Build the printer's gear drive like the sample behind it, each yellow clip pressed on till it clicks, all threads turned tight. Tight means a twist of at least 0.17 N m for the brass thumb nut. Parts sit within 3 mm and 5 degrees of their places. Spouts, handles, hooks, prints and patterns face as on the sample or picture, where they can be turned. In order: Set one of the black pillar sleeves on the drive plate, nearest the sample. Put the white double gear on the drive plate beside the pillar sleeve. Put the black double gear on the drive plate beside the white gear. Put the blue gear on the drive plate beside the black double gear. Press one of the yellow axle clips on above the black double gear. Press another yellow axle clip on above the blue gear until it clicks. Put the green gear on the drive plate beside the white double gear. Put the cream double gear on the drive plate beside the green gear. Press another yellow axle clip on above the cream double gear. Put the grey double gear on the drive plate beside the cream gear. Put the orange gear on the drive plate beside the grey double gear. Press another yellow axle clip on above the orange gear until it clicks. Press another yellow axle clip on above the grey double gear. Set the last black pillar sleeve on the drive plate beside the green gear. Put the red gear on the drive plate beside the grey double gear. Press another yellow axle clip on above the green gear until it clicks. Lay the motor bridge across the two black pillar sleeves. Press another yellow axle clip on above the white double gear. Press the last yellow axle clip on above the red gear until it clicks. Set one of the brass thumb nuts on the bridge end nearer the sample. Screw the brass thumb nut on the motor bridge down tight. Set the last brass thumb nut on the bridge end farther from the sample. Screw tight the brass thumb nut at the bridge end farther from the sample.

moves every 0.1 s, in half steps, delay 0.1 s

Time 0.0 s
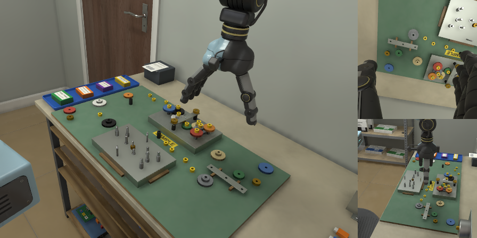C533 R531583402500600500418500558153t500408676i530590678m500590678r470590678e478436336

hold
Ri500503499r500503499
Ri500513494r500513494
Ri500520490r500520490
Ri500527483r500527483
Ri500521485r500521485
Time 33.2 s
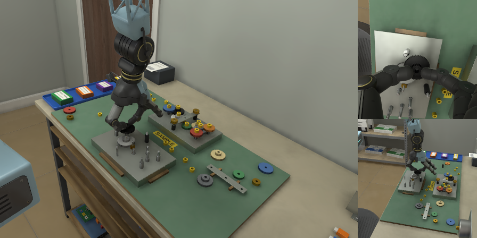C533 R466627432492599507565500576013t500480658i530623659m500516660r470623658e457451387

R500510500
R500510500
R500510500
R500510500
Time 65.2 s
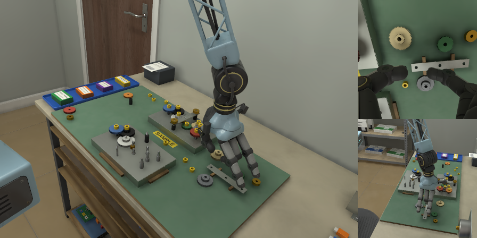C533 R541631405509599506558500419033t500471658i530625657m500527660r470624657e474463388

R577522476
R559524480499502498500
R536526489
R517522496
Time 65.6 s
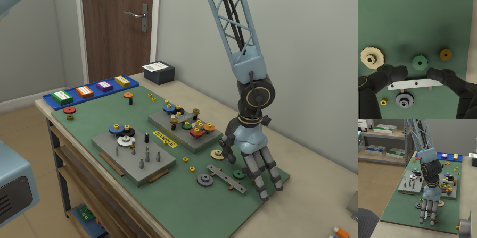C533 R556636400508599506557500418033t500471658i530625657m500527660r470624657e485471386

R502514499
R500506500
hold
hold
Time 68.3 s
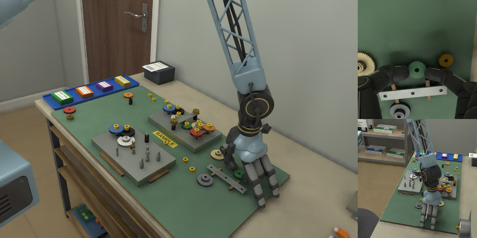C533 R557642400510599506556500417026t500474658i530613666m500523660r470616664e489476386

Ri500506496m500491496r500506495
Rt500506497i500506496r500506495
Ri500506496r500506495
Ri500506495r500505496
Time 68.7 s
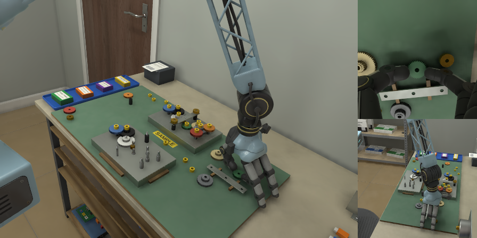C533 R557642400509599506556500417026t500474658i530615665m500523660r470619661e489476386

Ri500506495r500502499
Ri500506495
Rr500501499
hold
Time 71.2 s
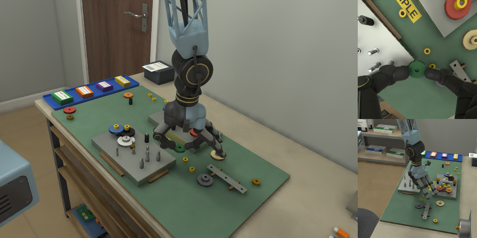C533 R508625406500599511600499507026t500474658i530622659m500523660r470624657e475450371

R436490508501460502500
R434492510501460502500
R436492508498462501500
R434494510498462501500
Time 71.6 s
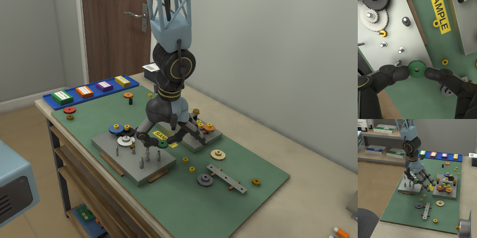C533 R494624408496599511594499535026t500474658i530622659m500523660r470624657e472446370

R435496507500462500500
R439500506501462502500
R441506508501464502500
R452518507500472500500
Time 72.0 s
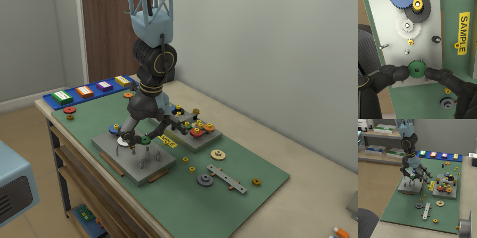C533 R481623410494599509580500560026t500474658i530622659m500523660r470624657e468444371

R466530506500478500500
R479532502
R493528500
R499516498
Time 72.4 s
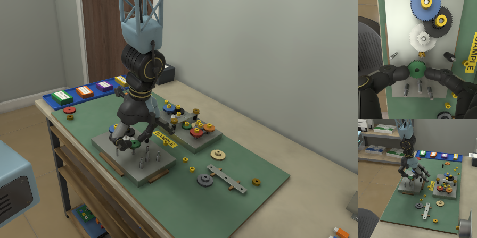C533 R475629411493599508572500570026t500474658i530622659m500523660r470624657e468448375

R500508500500500500500
hold
hold
R500500500
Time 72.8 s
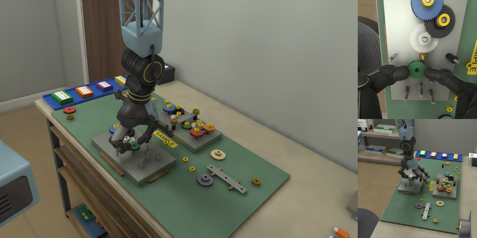C533 R475630411493599508572500570026t500474658i530622659m500523660r470624657e470450376

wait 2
R502502499
R502504499
R500508500
R500510500
R500512500
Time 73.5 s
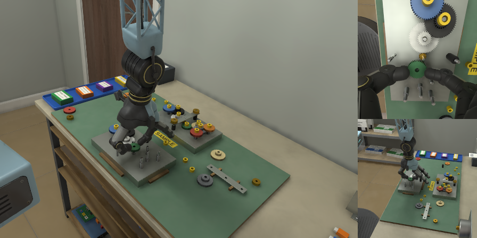C533 R475631410492599508572500570026t500474658i530622659m500523660r470624657e471450377

R500514500
R500514500
R500510500
R500510500
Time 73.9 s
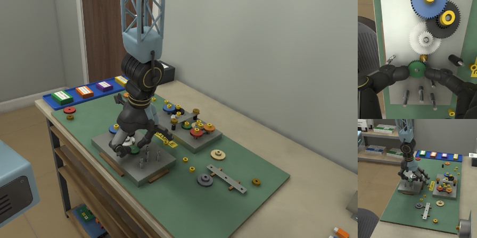C533 R474634410492599508572500570026t500474658i530622659m500523660r470624657e472453378

R501512502
hold
hold
Ri500501499
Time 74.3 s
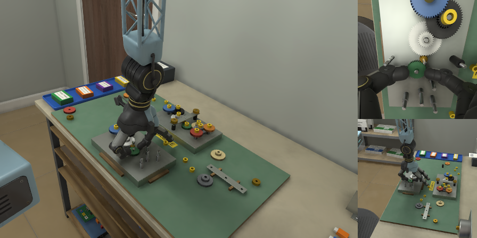C533 R475635410493599508572500570026t500474658i530622659m500522660r470624657e473454379

hold
Rt500505498m500494498
R502502499t500502499i500500501m500498499
R502498499t500499500i500499501m500501500
R502486499
R506474501t500498500
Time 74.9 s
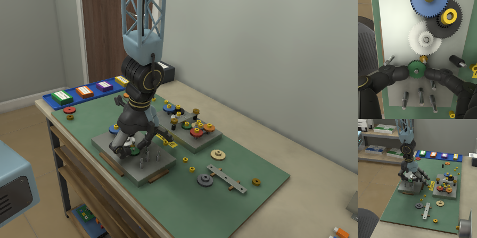C533 R475635410493599508572500570026t500473658i530622659m500522660r470624657e473454379

R527462504m500502500
R554458510500502500500t500498500i500501499m500503500
R585468516t500499500i500502498r500501500
R603482518498504501500i500502498
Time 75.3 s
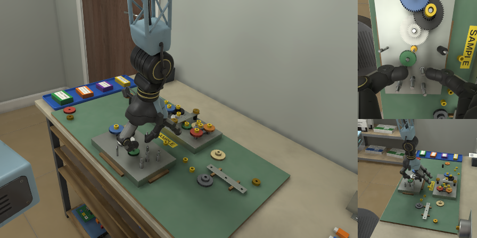C533 R482628412493599509572499569030t500472658i530622659m500525660r470624657e471449374

R613494519498504501500i500502499
R613500519500504500500m500501500
R613504519502504499500
R611506520502504499500
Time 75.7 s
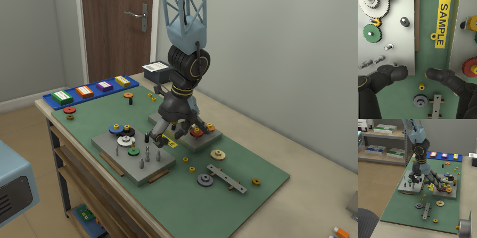C533 R502626415492599508574501567032t500471658i530625656m500526660r470625657e478452371

R611508520500504500500
R610510518500504500500
R606514519502504499500
R599518516501504497500
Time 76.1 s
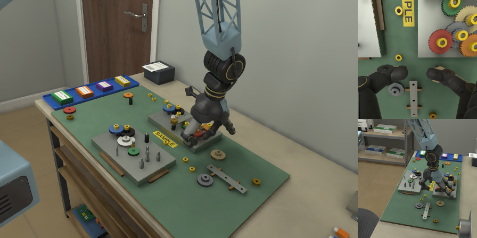C533 R528628420492599508576501565033t500471658i530625657m500527660r470625657e488461371

R579524515501504497500
R555530511
R530532506
R513526501
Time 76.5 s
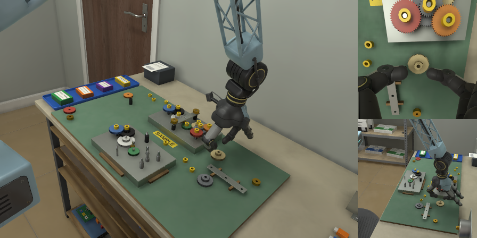C533 R543634422492599508577501563033t500471658i530625657m500527660r470625657e496470372

R501516502
R497508499
hold
R500500500
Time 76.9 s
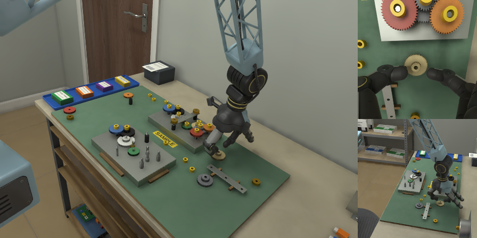C533 R544637423493599508577500563033t500471658i530625657m500527660r470625657e498474373

hold
R500500500
R499502498t500502500m500499500
R499510498t500506500m500495500
R500518500t500505500
R500520500t500504500m500495500
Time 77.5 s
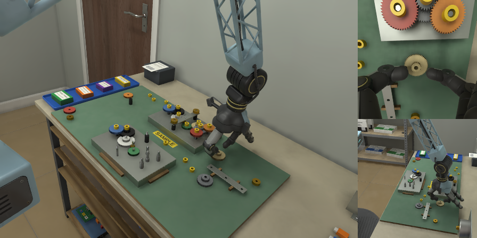C533 R544638423493599508577500563029t500473658i530625657m500525660r470625657e498474373

R500516500t500503500m500496500
hold
Rt500500499m500497499
Rt500507496i500497502m500487494r500497502
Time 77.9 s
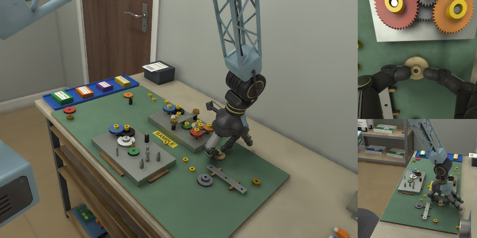C533 R544641423493599508577500563020t500477658i530625657m500520660r470625657e500477374

Rt500502500i500500499m500500501r500500499
Rt500502499i500498502m500497499r500496503
Rt500499500i500502498m500501501r500502499
Rt500502500i500496503m500495499r500498502
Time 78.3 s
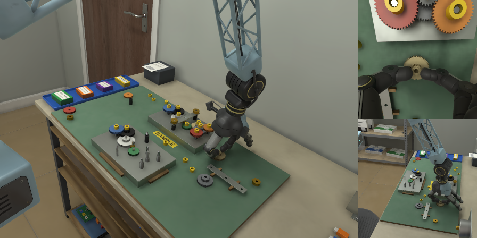C533 R544641423493599508577500563013t500480657i530623658m500516659r470622658e500476374

Rt500504498i500493506m500492497r500492506
Rt500505498i500493505m500492497r500490508
Rt500506498i500495504m500492497r500494505
R500498500i500496503r500498502
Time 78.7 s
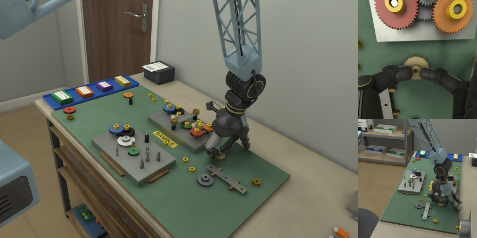C533 R544641423493599508577500563011t500480657i530616665m500514659r470614666e500476374

Ri500498501m500491496r500499501
R500498500t500507497r500498501
hold
Ri500496503m500490495r500499501
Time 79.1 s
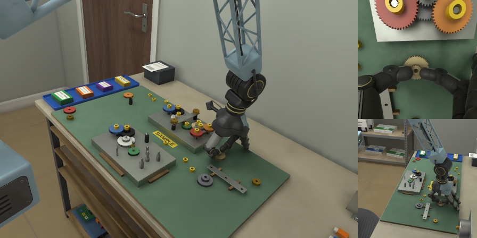C533 R544641423493599508577500563011t500480658i530608670m500514659r470609670e499476374

Ri500494504r500496502
Ri500496502
Ri500502498r500502498
Ri500506496r500506496
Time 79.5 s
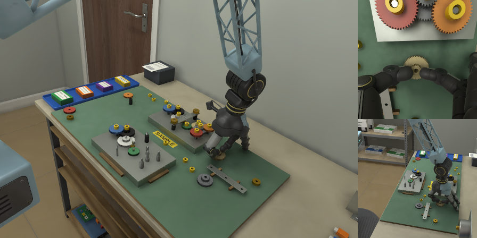C533 R544640423493599508577500563011t500480658i530604673m500514660r470605672e499476374

Ri500506496r500506496
Ri500506496r500506496
Ri500506496r500506496
Ri500506496r500506496
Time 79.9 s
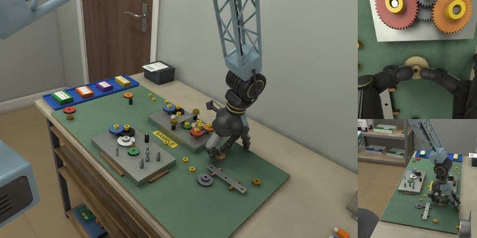C533 R544640423493599508577500563011t500480658i530610668m500514660r470611667e499476374

Ri500506495r500506495
hold
hold
hold
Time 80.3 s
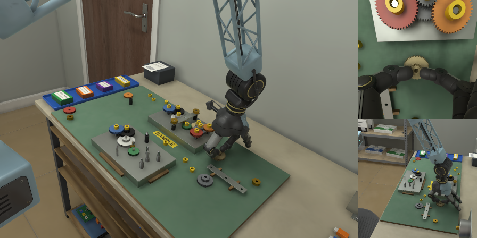C533 R544640423493599508577500563011t500480658i530617663m500514660r470618662e499476374

R499488498
R497474499
R489454498
R475440495
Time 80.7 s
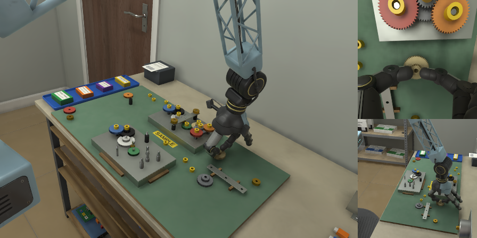C533 R544638422493599509577500563011t500480658i530618662m500514660r470619661e498474373

R447440489
R421448485
R404462482
R400470482
